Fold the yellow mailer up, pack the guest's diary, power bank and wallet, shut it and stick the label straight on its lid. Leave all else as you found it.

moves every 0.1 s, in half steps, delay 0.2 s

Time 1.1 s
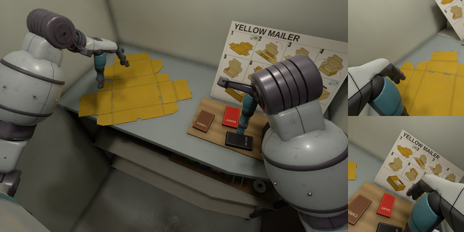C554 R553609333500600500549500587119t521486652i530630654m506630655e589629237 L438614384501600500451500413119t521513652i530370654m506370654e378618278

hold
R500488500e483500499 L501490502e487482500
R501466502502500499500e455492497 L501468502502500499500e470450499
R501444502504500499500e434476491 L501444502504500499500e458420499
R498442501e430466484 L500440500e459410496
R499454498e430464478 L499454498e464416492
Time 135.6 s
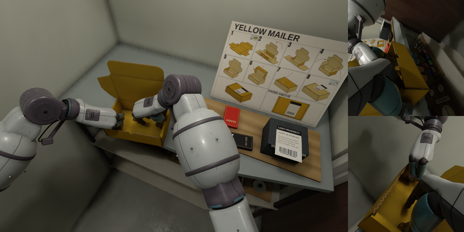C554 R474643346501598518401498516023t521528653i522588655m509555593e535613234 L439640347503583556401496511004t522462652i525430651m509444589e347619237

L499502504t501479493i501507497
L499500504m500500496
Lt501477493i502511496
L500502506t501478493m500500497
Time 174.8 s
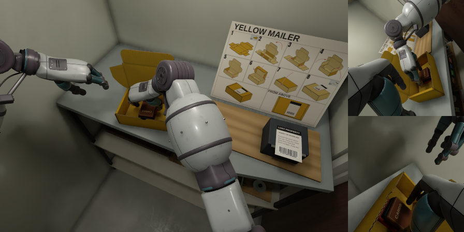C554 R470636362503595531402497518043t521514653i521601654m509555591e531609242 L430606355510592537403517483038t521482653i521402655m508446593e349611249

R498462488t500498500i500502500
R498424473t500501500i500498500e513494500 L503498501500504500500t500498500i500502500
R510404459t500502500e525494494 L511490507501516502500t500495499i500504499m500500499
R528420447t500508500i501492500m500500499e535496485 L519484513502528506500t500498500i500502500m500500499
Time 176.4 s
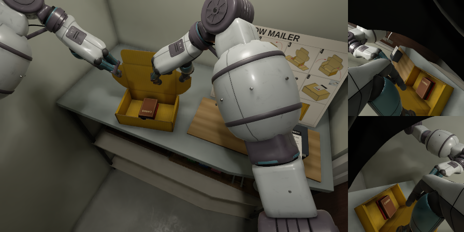C554 R495595357494592538402501481033t521521653i522595655m508554593e550592248 L445594366520592534414499552034t521480653i522404655m508446593e362588277

L500500500500502500500
hold
hold
hold
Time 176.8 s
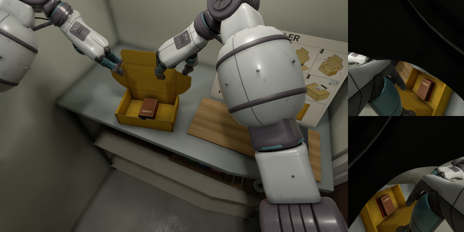C554 R497592359492592538403502475033t521521653i522595655m508554593e550587253 L447593367521592533418498558034t521480653i522404655m508446593e365584280

R501502502
hold
L500502500
hold
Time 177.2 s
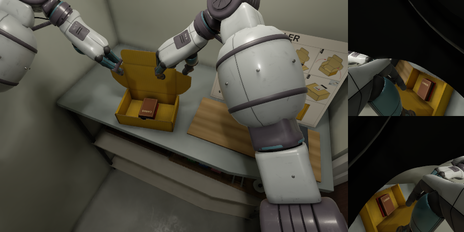C554 R497592359492592538403502475033t521521653i522595655m508554593e550587253 L447593367521592533418498558034t521480653i522404655m508446593e365584280

L500502500
hold
hold
R510506532 L506506534
R519514561 L511514562500498500500t500499500i500501500
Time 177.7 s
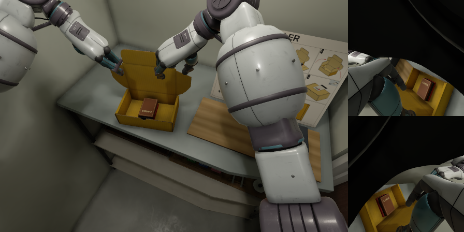C554 R497592359492592538403502475033t521521653i522595655m508554593e550587253 L447593367521592533418498558034t521480653i522404655m508446593e365584280

R518528566502500499500t500501500i500499500 L512528565500496500500
R512546545 L507546544
R506556519502502499500 L502556520
R504550505502506499500t500502500i500499500 L499550504502494499500t500498500i500502500
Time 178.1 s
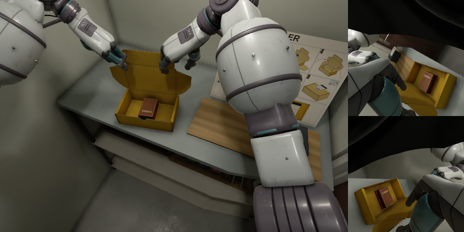C554 R500596369492592538403502475033t521521653i522595655m508554593e547582257 L449597377521592533417498556034t521479653i522405655m508446593e370580284

R499534496504518501500t500502500i500498500 L500534494506482498500t500497500i500503500m500500499
R497518490507530502500t500506499i500494499m500500498 L499520490508468498500t501493499i500507499m500500497
R496506489509538501500t501511499i501489499m500500496 L498506488509462495500t501492499i500507499m500501496
R498502488509540501500t501512499i501489499 L498502488508462493500t501490499i501509499m500500496
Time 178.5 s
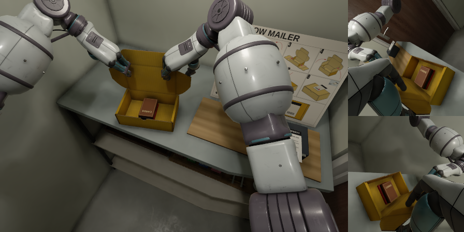C554 R500605371495591540402502482031t521522653i522593655m508554592e546586255 L449606378518591536413498550032t520478653i522407655m508446593e371584282

R495504489509538503500t502515498i501488498m500500496 L502504487506464494500t502491499i501507499m500500496
R495504489509536503500t502515497i501488497m500500496 L502504487507464496500t502490499i501508499m500500496
R493504490509532501500t502514497i501489498m500500496 L502504487507466496500t502490499i501508499m500500497
R492504488508530500500t502511498i501493499m500500496e494538466 L502504487509470495500t502490499i501508499
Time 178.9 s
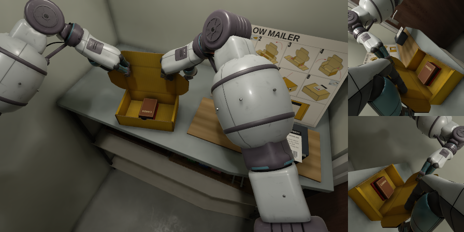C554 R500605369505589545400501509015t520533652i523581653m508554588e549595247 L448606376511589544403499526020t520471652i523415654m509446587e365593274

R490504487506526500500t502509499i501495500m500500496 L504504486507474496500t502490498i501508498m500499498
R489506485506524500500t502506500i500499501m500500496 L505506484508476498500t502489498i501508499
R490504487506520500500t502505499i500499500m500500496 L505504484506482498500t502489498i501507499
R490506488506514500500t501504500i499500501m500501497 L506506486506486498500m500500498
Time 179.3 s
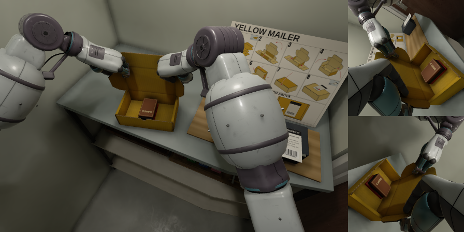C554 R499606366514587548404500528002t521541651i525572652m509554582e548602240 L448607374504587549400501506008t521463652i524425652m509445584e362600268

R493506490504508499500t502506499i500497500 L507504487504492501500t502490498i501505499m500500498
R493506492503504497500t502503500i500500501m500501499 L507504489504496501500t501491498m500500497
R493506492t502509498i501495498 L505504490504500501500t502488497i501507498
R491504492504500499500t502506499i500498499m500501499 L505504490t501491498i500503499m500499498
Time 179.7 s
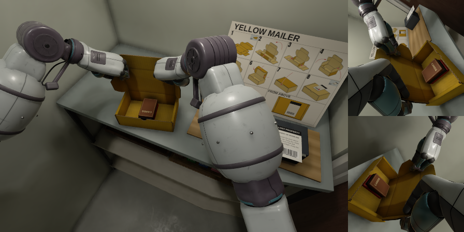C554 R498607364519585550407499537000t520542651i525571653m509555579e548606236 L448608371499585553400501497000t522458651i525432651m509445582e361604263

R490504495t502509498i500496499m500501500 L507504489504500501500t502489497i501506498
R488504495504500499500t502505499i500499500m500501499 L510504491504498499500t502489496
R486504496504502499500t502506498i500498499 L512504490502496499500t502485496i502510497
R484506495504504499500t502504499i500501500 L514504491502496499500t502485495i501510496
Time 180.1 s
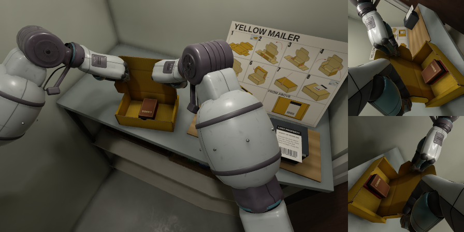C554 R497607363520583551407499538000t521545651i525568652m509556578e548607234 L449608370499583555400501497000t522454651i526435651m509444580e360605262

R480504498502506499500t501506498i500499500 L518504490504494501500t502484495i502512496
R480506496504506499500t501507498i500498500m500500501 L517506488506494500500t502482494i502514495
R483518478513504500500 L510520472513498494500t502481493m500500499e495536458
R487534458524500503500t502510497i501494498 L500536454519502488500t502480493i502515494e476554424
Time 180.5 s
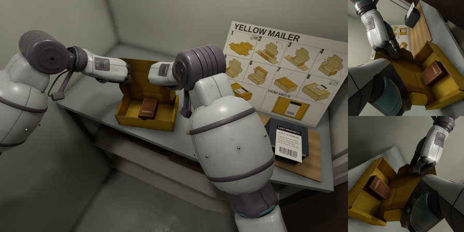C554 R494608362522582553409498541000t521546651i525567651m509557577e546609232 L451609368497582557400501492000t522453651i526435651m509444580e361607260

R491548444527496506500 L493550445522504485500
R493552450530494508500t502510497 L493558450522506485500
R496558461527492506500 L494564460522508485500t507479492
R497560470525492505500t503510497 L496568468521508485500
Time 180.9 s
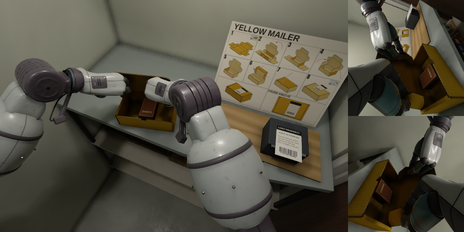C554 R492615353519572567409488539000t520546651i525566651m508556578e548619214 L450615359505572569401512494000t517453651i525436652m509444579e355618243

R499544484516494503500 L498550482512506492500
hold
Ri501494498 L505510503t510480493
hold
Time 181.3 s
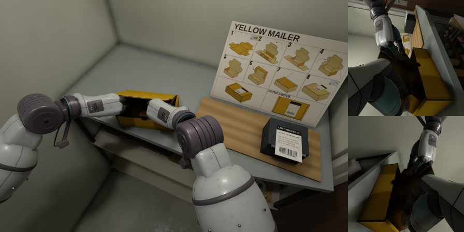C554 R491622349514564576408481534000t520547651i525566651m508556578e550623203 L449622355512563576402519500000t517453651i525436652m508444579e350622232

Rt503510497
L503510501
hold
R496502501t502505499i501497499 L503510501497500499500t511480493
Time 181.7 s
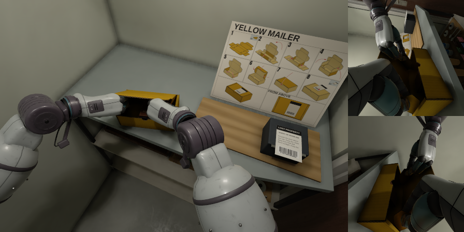C554 R491622349514564576408481533000t520547651i525566652m508556578e550623202 L450622355512563576402519500000t517453651i525436652m508444579e350622232

Rt500499500i500499500
R497504499i500501500
R497502499
R498502488
R496500468e495512472
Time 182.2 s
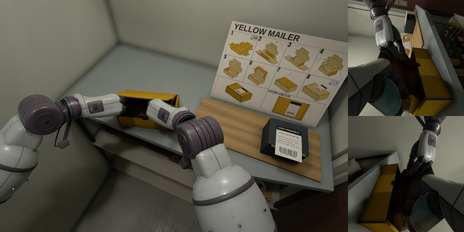C554 R491622349514564576408481533000t520544652i525566652m509556578e550623202 L450622355512563577402519500000t518453651i525436652m508444579e349622232

R495502449t500498499i499504500e499514456
R494502439t500497499 Lt511480493
R514498437t501497500
R550492438499502503500t501492501i499509502m500501504
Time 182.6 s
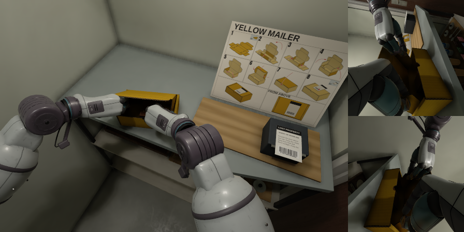C554 R490623341514564575408481533000t520544651i525569652m509557578e550625197 L450623355512563577402519500000t518453651i525436652m508444579e349622232

R560478452497506509500t501489502i498514502m500499506
R536460474492510521500t501486502i498517502m500498510
R504446492491514530500t501486501i498516501m500499505e471516501
R488438502490518535500t500487501i498514501m500500503e450526514
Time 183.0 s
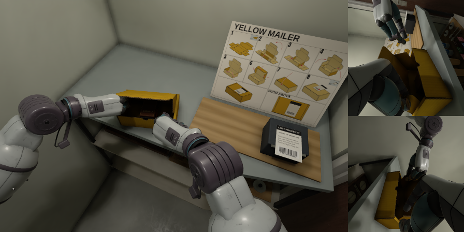C554 R498619330513566574409478536013t521534652i523580654m509556583e557623185 L450623355512563577402519500000t519453651i525436652m508444579e349622232

R488440502488518535500t500487500i499513500m500499505e445526517
R490440501488518535500t500489500i499511500
R490442503488518535500i500507500 Lt511480493
R487446506489520531500m500500502
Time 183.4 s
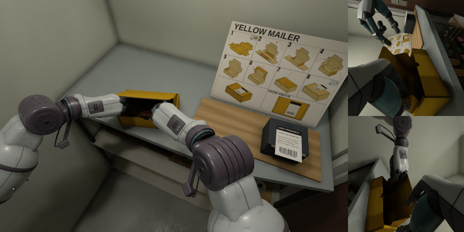C554 R496608329504573568422460548037t521518653i521598654m509554590e550627187 L450623355512563577402519500000t519452651i525436652m508444579e350622232

R483448512487522527500t500501500i500499500
R477454520486526523500t500498500i500502500
R472462530485530519500t500494500i500505500
R464466538484532515500t500491500i500508500e433500573
